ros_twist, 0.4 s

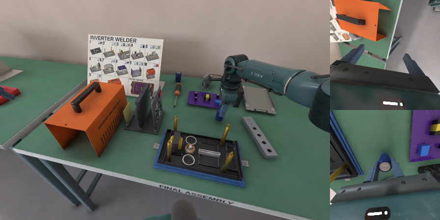R 631 -183 865, 0 -1 -100, 100 -8 0, 34. L 308 407 1067, 43 -1 -90, -89 17 -42, 110. Base. Head 6 41. Camera 113 9 1295, 75 8 -65, 10 -99 0

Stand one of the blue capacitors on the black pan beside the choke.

right_twist: {linear: {x: 0.000, y: -0.001, z: 0.015}, angular: {x: 0.00, y: 0.00, z: 0.00}}
right_gripper: {position: 0.000}
left_twist: {linear: {x: 0.000, y: 0.000, z: 0.000}, angular: {x: 0.00, y: 0.00, z: 0.00}}
left_gripper: {position: 0.110}
cmd_vel: {linear: {x: 0.000, y: 0.000}, angular: {z: 0.000}}
head: {pan: 0.00, tilt: 0.00}
